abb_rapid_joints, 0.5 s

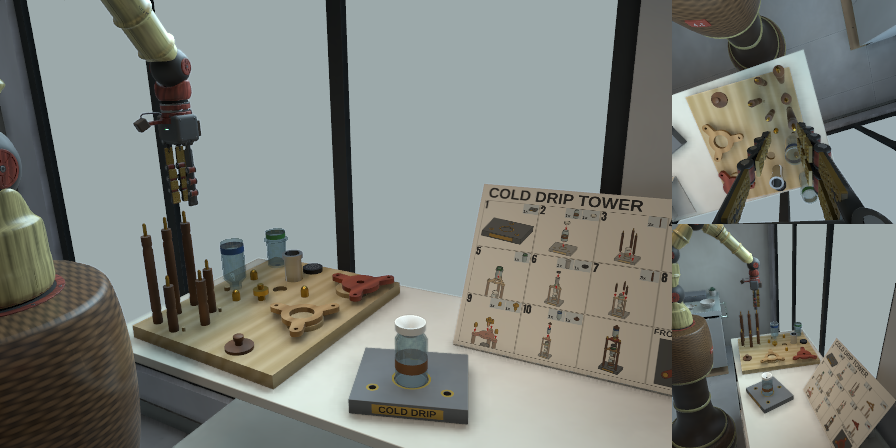R joints -28 6 29 101 0 44 28, 476 238 1104, 0 -1 -100, 0 100 -1, 42. Torso joints 338. Base. Camera -122 -916 1403, 64 71 -29, 73 -68 -4
MoveAbsJ [-28.1,5.6,29.2,101.0,-0.3,44.1,28.5], vmax, fine, tool0;
g_MoveTo 41.8;
Set_torso [337.8];
Set_base [0.0,0.0,0.0];

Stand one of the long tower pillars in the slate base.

MoveAbsJ [-30.3,6.5,29.4,100.2,0.0,43.4,30.4], vmax, fine, tool0;
Set_base [0.2,0.0,0.0];
